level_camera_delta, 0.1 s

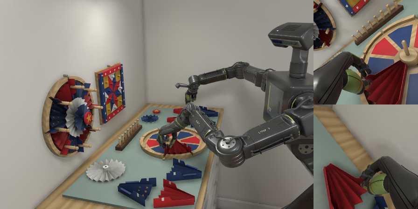R 197 611 1757, -1 100 0, -6 0 100, 0, tips 15 42 124, 24 53 125, 6 54 125, -10 40 64, -21 39 58. L 31 604 1174, -7 100 3, 96 8 -28, 11, tips 15 -34 124, 24 -60 125, 7 -60 125, -10 -41 58, -22 -41 52. Base. Camera 1511, -1 32 95, 100 3 0

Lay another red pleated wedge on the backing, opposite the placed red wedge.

R500500500t501511496i499495498m500495498r500500497l501500498 L500500500500500500504t500501500i500497500m500497500r500501507l501502504
